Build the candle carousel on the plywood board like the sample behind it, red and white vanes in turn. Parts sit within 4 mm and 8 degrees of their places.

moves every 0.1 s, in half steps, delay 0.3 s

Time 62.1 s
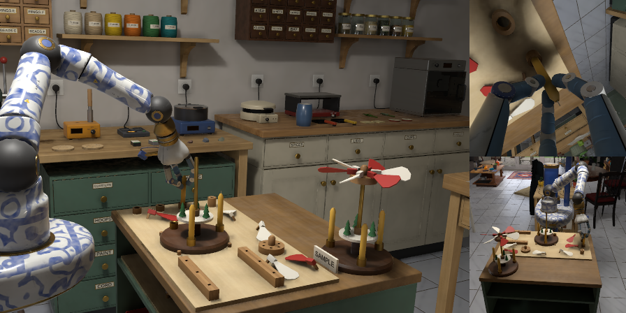C512 R464602633524591534552458575012t500488647i512507648m487508647e379510586

hold
hold
R500486500
R501470496
R499460467
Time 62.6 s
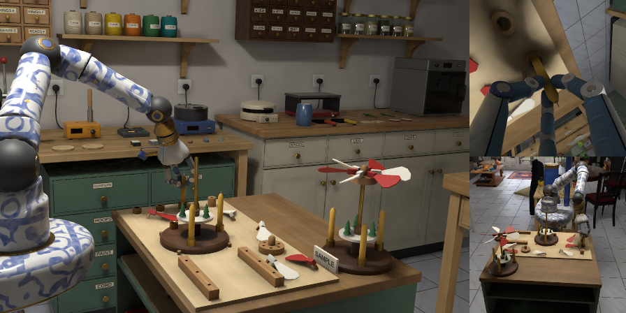C512 R464602633524591534552458575010t500488646i511506646m488507646e379510586

R498458435498500501500
R498466407496500501500
R497476393494500500500
R499480386
R499480384494500500500e494462449
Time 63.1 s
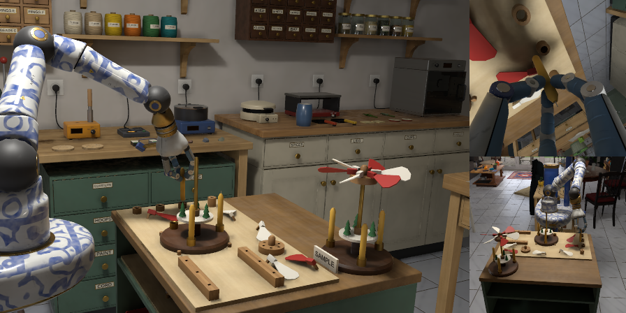C512 R463593623524591534552459575009t500488646i511506646m488506645e378504581

R499482384494500500500
R498484388494502500500
R497492393494502500500m512495494
R498502407494500500500
R499516445e509494488
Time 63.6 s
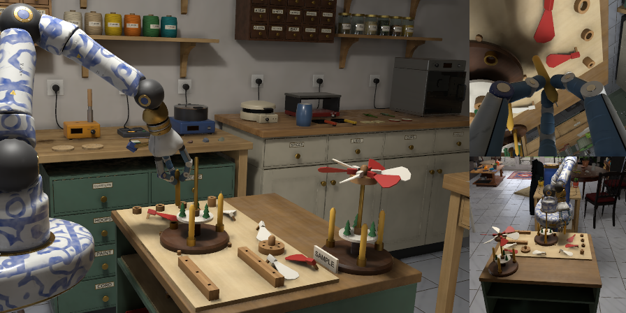C512 R462587590524592530552462576009t500488646i511506646m488506645e377490562

R499522479e510502505
R501516497e507502508
Re503502503
R499500498498500501500
hold
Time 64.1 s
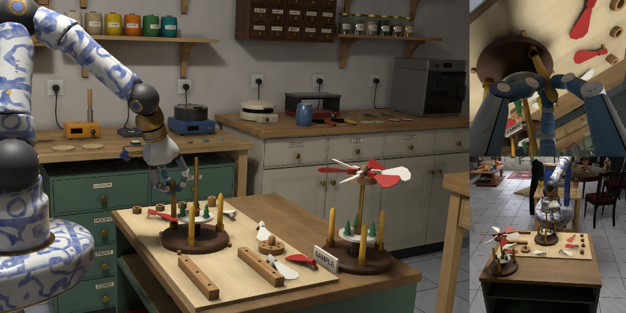C512 R462590578524593528552463577009t500488646i511506646m488507645e379487557

hold
hold
R503502501
R503504501501500502500
R504506501501500504500
R504508499501500504500
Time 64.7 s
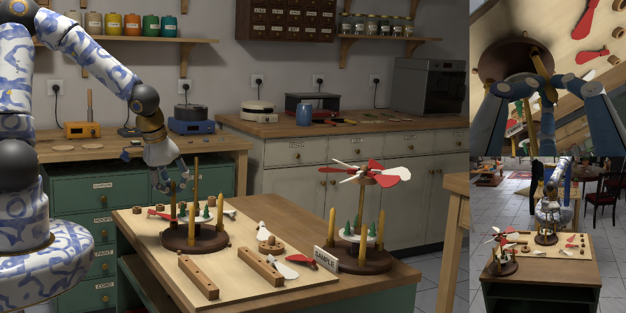C512 R462591577524593527552464578009t500488646i511506646m488507645e379488558

R504510501501500504500
R504510501501500504500
R502510499
R500510500
R500510500
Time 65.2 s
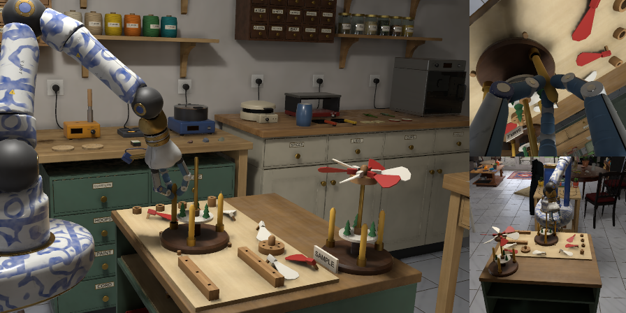C512 R463593577521594528553465577009t500488646i511506646m488507645e382488558

R500510500
R500510500
R500512500
R500512500
R500512500
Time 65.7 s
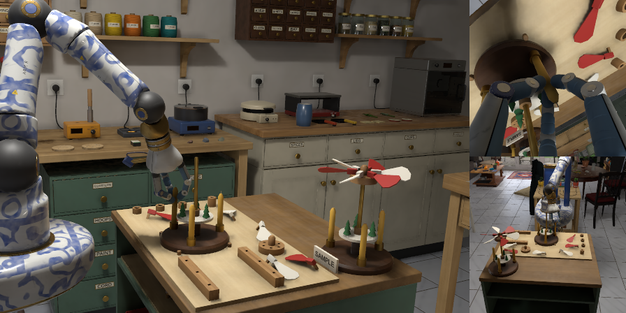C512 R463595577520594528553465577009t500489646i511506646m488507645e385488559

R500510500
R500508500
R500506500
hold
hold
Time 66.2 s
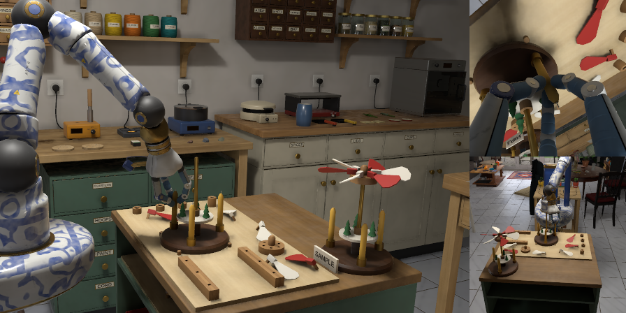C512 R463598577520594528553465577009t500489645i511507646m489507645e386488560

R500500500
hold
hold
hold
R500500500
hold
